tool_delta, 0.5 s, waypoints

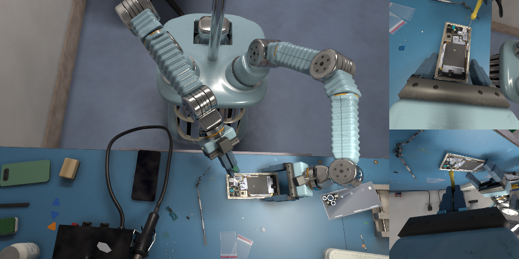R 120 834 177, 44 60 -67, 83 1 55, 8. L 239 907 146, -74 67 -2, -3 0 100, 77. Camera 930, 1 94 34, 100 -1 0

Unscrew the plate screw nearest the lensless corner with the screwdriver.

R505498504491503494492 L500500500500500500490
